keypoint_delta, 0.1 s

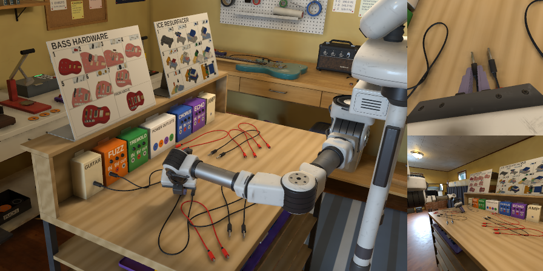R -52 734 1237, 5 79 61, 100 1 -9, 12. Base. Camera 1600, 1 39 92, 100 -3 0

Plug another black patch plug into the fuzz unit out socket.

R499483500511500500487500502 B500500500
